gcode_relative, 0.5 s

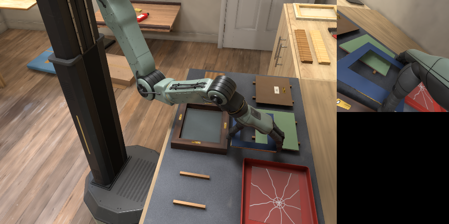R 677 -129 67, 2 4 -100, 98 19 3, 115, tips 19 -30 139, 28 134 144, 6 130 146, -16 132 142. Base. Camera 691 -870 831, -31 68 -67, 92 38 -4

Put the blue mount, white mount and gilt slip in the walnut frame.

G91 G1 X-119.1 Y-12.1 Z4.2 A-1.7 B-0.3 C-0.2 S115.2
M100 (thumb) 0.0 -2.8 -0.6
M100 (index) -0.1 1.0 -0.4
M100 (middle) -0.1 1.6 0.4
M100 (ring) -0.7 0.3 -0.7
